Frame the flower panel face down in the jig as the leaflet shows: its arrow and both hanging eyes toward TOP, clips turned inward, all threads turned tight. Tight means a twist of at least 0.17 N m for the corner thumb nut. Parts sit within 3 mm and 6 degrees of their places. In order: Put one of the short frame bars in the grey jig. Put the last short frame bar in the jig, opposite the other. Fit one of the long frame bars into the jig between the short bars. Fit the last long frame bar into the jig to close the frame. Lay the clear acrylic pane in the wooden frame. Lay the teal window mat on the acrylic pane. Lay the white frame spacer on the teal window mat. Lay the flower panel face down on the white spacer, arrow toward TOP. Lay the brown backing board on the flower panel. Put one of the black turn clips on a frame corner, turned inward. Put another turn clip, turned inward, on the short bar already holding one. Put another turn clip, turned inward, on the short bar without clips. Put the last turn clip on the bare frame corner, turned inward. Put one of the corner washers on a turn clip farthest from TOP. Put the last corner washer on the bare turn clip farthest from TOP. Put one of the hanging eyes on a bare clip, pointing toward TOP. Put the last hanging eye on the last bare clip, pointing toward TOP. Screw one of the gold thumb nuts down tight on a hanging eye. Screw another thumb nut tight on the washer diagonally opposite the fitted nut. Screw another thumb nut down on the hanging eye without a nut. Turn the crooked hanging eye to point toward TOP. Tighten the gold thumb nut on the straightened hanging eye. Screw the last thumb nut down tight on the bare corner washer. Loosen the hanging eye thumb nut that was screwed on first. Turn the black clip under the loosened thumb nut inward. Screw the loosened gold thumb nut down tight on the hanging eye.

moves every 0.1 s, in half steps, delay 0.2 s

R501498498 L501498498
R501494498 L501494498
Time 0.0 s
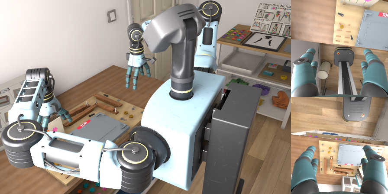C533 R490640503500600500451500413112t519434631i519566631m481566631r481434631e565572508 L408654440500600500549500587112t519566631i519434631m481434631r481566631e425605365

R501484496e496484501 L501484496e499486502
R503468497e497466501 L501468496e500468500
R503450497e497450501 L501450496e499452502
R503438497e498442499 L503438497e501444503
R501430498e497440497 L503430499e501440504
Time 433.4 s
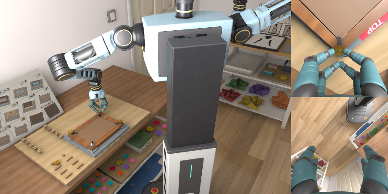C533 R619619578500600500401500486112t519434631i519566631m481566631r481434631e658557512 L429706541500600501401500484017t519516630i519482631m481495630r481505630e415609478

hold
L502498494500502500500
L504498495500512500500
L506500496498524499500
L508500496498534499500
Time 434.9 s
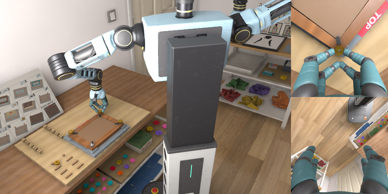C533 R619619578500600500401500486112t519434631i519566631m481566631r481434631e658557512 L431706541500600500400500504017t518516630i519482631m481495630r481505630e415609479

hold
L501498496500502500500
hold
hold
hold
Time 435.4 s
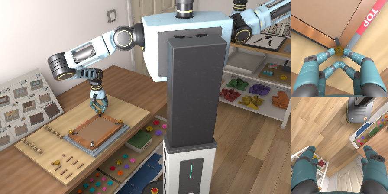C533 R619619578500600500401500486112t519434631i519566631m481566631r481434631e658557512 L431706541500600500401500512017t518516630i519483631m481495630r481505630e415609479

Lt500491497i500516494m500514493r500486493
Lt500499500i500502500m500501500r500499500
Lt500502500i500498500m500498500r500502500
L501500496t500504500i500496500m500496500r500504500
Lt500507500i500493500m500488500r500512500
Lt500509500i500493500m500486500r500514500
Lt500504501i500498500m500488501
Lt500499500i500501500m500492500r500507500
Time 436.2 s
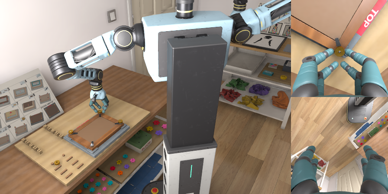C533 R619619577500600500401500486112t519434631i519566631m481566631r481434631e658557512 L431706540500600500401500512029t518522630i519477631m481487630r481513631e414609479

hold
Lm500498500
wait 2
L500498500500496500500
L498498499501490503500
L496498499501472503500
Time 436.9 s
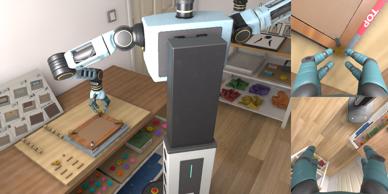C533 R619619578500600500401500486112t519434631i519566631m481566631r481434631e658557512 L431706541500600500401500511030t518523631i519477631m481477631r481522631e414609479

L492500497502452501500
L491500497500436500500
L489498496500432500500t500496500i500505500m500504500r500496500
L492498497500450500500
Li500505500m500504500r500496500
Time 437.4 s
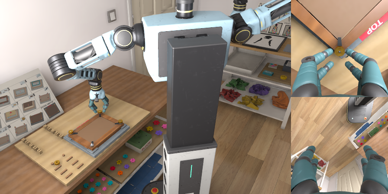C533 R619619578500600500401500486112t519434631i519566631m481566631r481434631e658557512 L430706540499600500402499482030t518523631i519477631m481477631r481522631e415609478

L499500497500492500500t500496500i500505500m500504500r500496500
Lt500501500i500505500m500504500r500496500
Li500500499m500504500r500496500
Li500500499m500504500r500496500
Lm500504500r500496500
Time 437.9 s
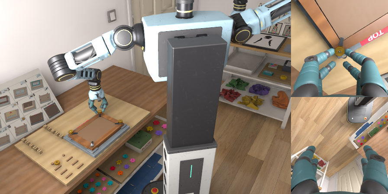C533 R619619578500600500401500486112t519434631i519566631m481566631r481434631e658557512 L429706540499600500406499465022t518520631i519482632m481483631r481516631e415609478

L501498498m500504500r500496500
Lm500504500r500496500
Lt500501500i500500501m500504500r500496500
Li500500501m500504500r500496500
Li500501500m500499500r500496500
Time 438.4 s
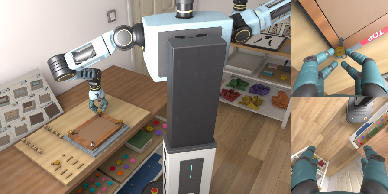C533 R619619578500600500401500486112t519434631i519566631m481566631r481434631e658557512 L429706540499600500406499466024t518521631i519481631m481489631r481511631e415609478

Li500500499r500496500
Li500503499m500501500r500499500
Lt500493498i500514495m500512495r500491495
Lt500485495i500524490m500522489r500481489
Lt500482493i500529485m500526484r500476484
Li500528486r500477485
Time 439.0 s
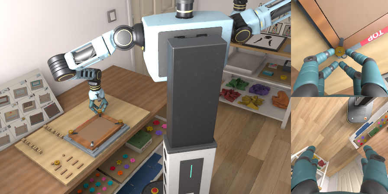C533 R619619578500600500401500486112t519434631i519566631m481566631r481434631e658557512 L429706540499600500406499466022t518520630i519482631m481492630r481505630e415609478

Li500528486m500525485r500477485
hold
hold
L501498498500510500500
L504498499500528500500
L504498499500534500500
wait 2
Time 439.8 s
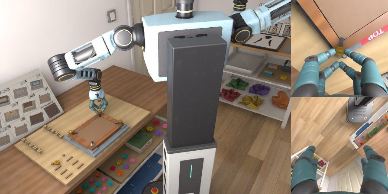C533 R619619578500600500401500486112t519434631i519566631m481566631r481434631e658557512 L429706541499600500404499471018t518518630i519484630m481494630r481504629e415609478

hold
hold
L501498498500500500500
hold
hold
L499498496
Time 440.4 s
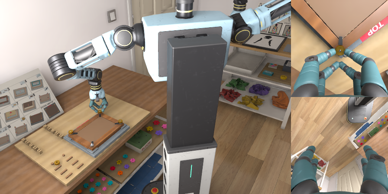C533 R619619578500600500401500486112t519434631i519566631m481566631r481434631e658557512 L430706541499600500402500481017t518518630i519484630m481494630r481504629e415609478

L501498498
hold
Lm500524485r500478485
Lm500523485
Lt500489496i500520491m500516490r500485490
Lt500497499i500506498m500503498r500497498
Lt500501500i500499500m500496500r500504500
Lt500503500i500497500m500493500r500506500
Lt500505500i500495499m500491500r500509500
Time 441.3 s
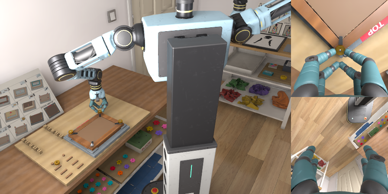C533 R619619578500600500401500486112t519434631i519566631m481566631r481434631e658557512 L430706541499600500402500480018t518518630i519484631m481494629r481505629e415609478

L501500498t500507501i500494500m500485501r500516501
hold
Lt500500501m500491501r500510501
Lt501497501m500496501
Lr500502501
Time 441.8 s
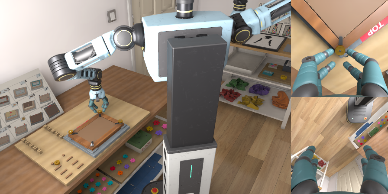C533 R619619578500600500401500486112t519434631i519566631m481566631r481434631e658557512 L430706541499600500402499481032t518526631i519478631m481480630r481520630e415609478

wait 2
Lm500501500r500499500
hold
Li500501500
L499500496500498500500m500501500r500499500
L498500493501494498500i500500501
L496500492501482498500
L496498494500474500500t500494500i500505500m500505500r500495500
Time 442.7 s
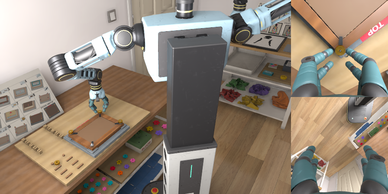C533 R619619578500600500401500486112t519434631i519566631m481566631r481434631e658557512 L430706541500600500402500480030t519523632i519477631m481476631r481524631e415609478

L496498494i500506500
L497498495500490500500t500494499i500506499m500505500r500495500
L499500496t500499499i500506500m500505500r500495500
Li500501499m500505500r500495500
Lm500505500r500495500
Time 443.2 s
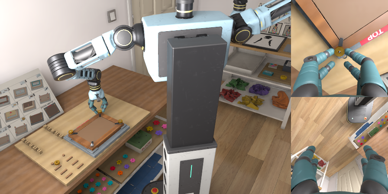C533 R619619578500600500401500486112t519434631i519566631m481566631r481434631e658557512 L429706540500600500405500468022t519519632i519480632m481481631r481519631e415608478

Lm500505500r500495500
Li500501500m500505500r500495500
Lm500505500r500495500
Li500501500m500505500r500495500
Lm500505500r500495500
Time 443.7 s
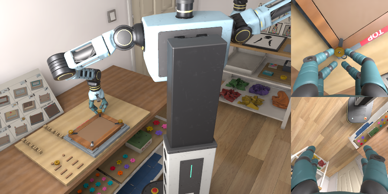C533 R619619578500600500401500486112t519434631i519566631m481566631r481434631e658557512 L429706540500600500405500468023t519519631i519480631m481488631r481512631e415608478

Lm500505500r500495500
Lt500496499i500509497m500506497r500494497
Lt500489496i500519493m500516491r500485491
Lt500482493i500529487m500525484r500476484
L499498497t500482492i500529486m500525483r500475484
L499498497500504500500m500525484
L503498499500520500500
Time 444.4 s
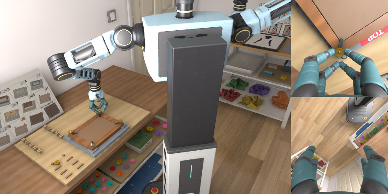C533 R619619578500600500401500486112t519434631i519566631m481566631r481434631e658557512 L429706540500600500405500468018t519517630i519482631m481495630r481505630e415608478

L504498499500532500500
L504498499500528500500
hold
hold
hold
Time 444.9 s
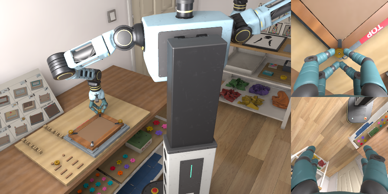C533 R619619577500600500401500486112t519434631i519566631m481566631r481434631e658557512 L429706540500600500402500482017t519516630i519483631m481495630r481505630e414608478

Lt499488496i500520491m500518490r500482490
Lt500497499i500506498m500505498r500495498
Lt500501500i500499500m500499500r500501500
Lt500503500i500497500m500497500r500503500
Lt500505500i500495500m500494500r500506500
Lt499508500i500493500m500485500r500514500
Lt499508501r500514501
Lt499501501i500499500
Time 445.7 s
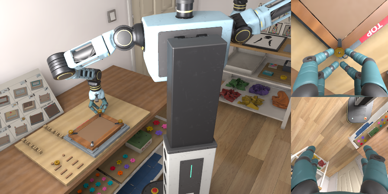C533 R619619578500600500401500486112t519434631i519566631m481566631r481434631e658557512 L429706540500600500401500483026t519521630i519478631m481490631r481510630e414608478

Li500502500m500495500
Lt500497500
hold
Lr500501500
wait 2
L499498497500498500500
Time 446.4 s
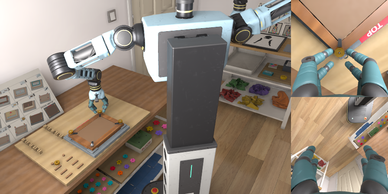C533 R619619578500600500401500486112t519434631i519566631m481566631r481434631e658557512 L429706540500600500401500483030t518523631i519477631m481478631r481523631e414608479

L499498497501494503500
L496498499501480503500
L496498499500470500500t500495500i500505500m500504500r500495500
L496498501500472500500
L497498501t500495500i500505500m500504500r500495500
L499500502t500495500i500501500m500504500r500495500
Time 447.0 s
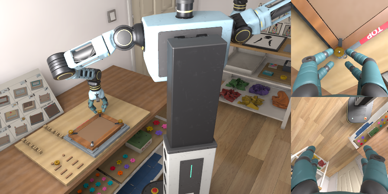C533 R619619578500600500401500486112t519434631i519566631m481566631r481434631e658557512 L429706540500600500404500471025t518521631i519479631m481479631r481521631e414608478

Lt501500500m500504500r500495500
Lm500504501r500495500
Lt500501500m500504501r500495500
Lm500505500r500495500
Lm500506500r500495500
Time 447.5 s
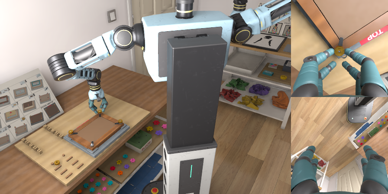C533 R619619578500600500401500486112t519434631i519566631m481566631r481434631e658557512 L428706540499600500406499467023t519519631i519480631m481485631r481513631e415609478

Lm500506500r500495500
Lm500506500r500495500
Lm500506500r500495500
Lt500492497i500512496m500510495r500491495
Lt500485494i500522491m500519489r500481489
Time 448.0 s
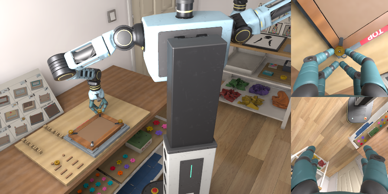C533 R619619578500600500401500486112t519434631i519566631m481566631r481434631e658557512 L429706540499600500406499467023t519519632i519480631m481493632r481507632e415609478

Lt500480491i500529485m500526482r500474482
L501498498r500475484
Li500528486
Lm500524484
L501496498
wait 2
L503496497500510500500
L507496498500528500500
L507496498500534500500
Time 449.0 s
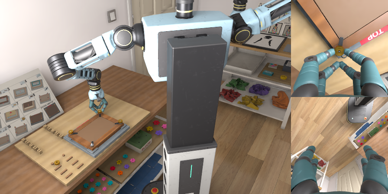C533 R619619578500600500401500486112t519434631i519566631m481566631r481434631e658557512 L428706541499600500406500467018t519517630i519483630m481495630r481505630e415609478

hold
hold
hold
hold
L501498496500500500500
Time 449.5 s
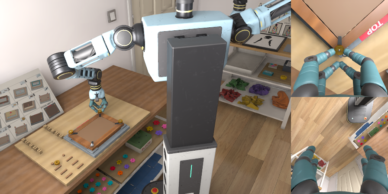C533 R619619578500600500401500486112t519434631i519566631m481566631r481434631e658557512 L429706541500600501402500482017t519516630i519483630m481495630r481505630e414608479

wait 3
Lt500488496i500520492m500518490r500482490
Lt500496499i500506498m500505497r500495497
L501498496t500501500i500499500m500498500r500502500
Lt500503500i500497500m500496500r500504500
Lt500505500i500495500m500493500r500507500
Lt500509500i500493499m500485500r500515500
Li500494500r500514501
Lt500501500i500499500m500490500
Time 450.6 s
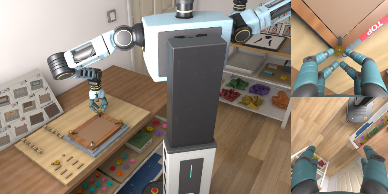C533 R619619578500600500401500486112t519434631i519566631m481566631r481434631e658557512 L429706541500600501402500482024t519520630i519479631m481491630r481509630e414608479

Li500502500
hold
Lt500499501
hold
hold
hold
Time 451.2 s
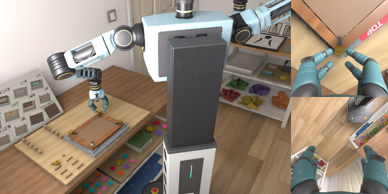C533 R619619578500600500401500486112t519434631i519566631m481566631r481434631e658557512 L429706541500600501402500482031t519524631i519477631m481477631r481523631e414608479

hold
hold
L500500500
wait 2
L499500497t500499500
L499500496498498499500
L499500496498494499500
L497500495498482499500
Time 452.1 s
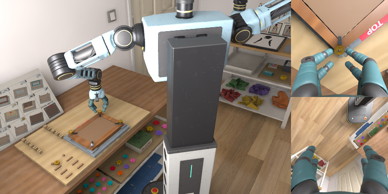C533 R619619578500600500401500486112t519434631i519566631m481566631r481434631e658557512 L429706541500600500402500482030t519523631i519477631m481477631r481523631e415608479

L497500497500472500500t500495500i500504501m500504501r500495500
L497500495500476500500
L500500494500486500500t500494500i500504500m500504500r500495500
Lt500499500i500506500m500506500r500495500
Li500501500m500506500r500495500
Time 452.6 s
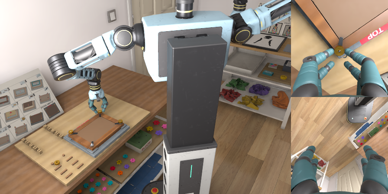C533 R619619578500600500401500486112t519434631i519566631m481566631r481434631e658557512 L429706540500600500405500469023t519519631i519480631m481480631r481519631e415609478

Lm500505500r500495500
Lm500506500r500495500
Lm500506500r500495500
Lm500506500r500495500
Lm500506500r500495500
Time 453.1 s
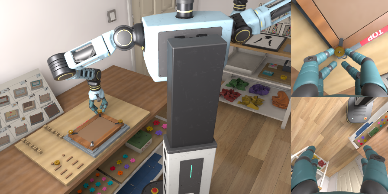C533 R619619578500600500401500486112t519434631i519566631m481566631r481434631e658557512 L429706540500600499405500468023t519519632i519480632m481487631r481512631e415609478

Lm500506500r500495500
Lt500495499i500508498m500505498r500495498
Lt500488496i500519493m500514492r500485492
Lt500481492i500528487m500523485r500476485
Lt500480491i500529485m500525483r500475483
Li500530485m500525484r500475484
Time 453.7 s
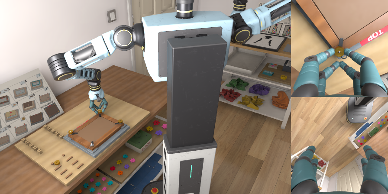C533 R619619578500600500401500486112t519434631i519566631m481566631r481434631e658557512 L429706540500600499405500468019t519517631i519482631m481495630r481506630e415609478

hold
hold
L501498498500508500500
L504498499500526500500
L504498499500534500500
L504498499500526500500
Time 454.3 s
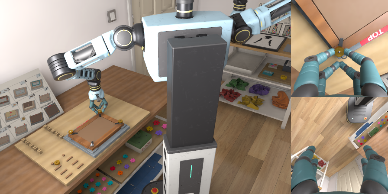C533 R619619578500600500401500486112t519434631i519566631m481566631r481434631e658557512 L429706540500600499405500470018t519516631i519482631m481495630r481505630e415609478

hold
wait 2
Lt500489496i500517493m500514492r500486492
L500498500t500499500i500502500m500501500r500499500
Lt500502500i500498500m500498500r500502500
Lt500504500i500496500m500496500r500504500
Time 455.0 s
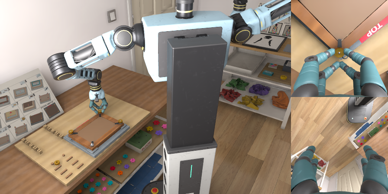C533 R619619577500600500401500486112t519434631i519566631m481566631r481434631e658557512 L429706540500600499401500484019t519517631i519482631m481494630r481506630e414608479

Lt500508500i500492500m500487500r500513500
Lt499509500i500492499m500485500r500514500
Lt499504500i500497499
Lt499498500i500502499m500493500r500507500
Lt500497500i500503500
hold
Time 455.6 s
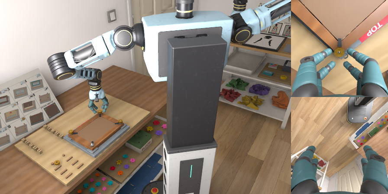C533 R619619578500600500401500486112t519434631i519566631m481566631r481434631e658557512 L429706540500600499401500483036t519526631i519474631m481480631r481519631e414608479

hold
L497500501502484501500
L495498503502468501500
L491498501502448501500
L491498497500434500500
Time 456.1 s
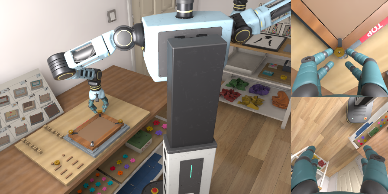C533 R619619578500600500401500486112t519434631i519566631m481566631r481434631e658557512 L429706540500600500402500479030t519523631i519477631m481477631r481523631e414608479

L489500494500428500500
L492500493500432500500
L494500494500444500500
L496498494500458500500
L497500495500474500500
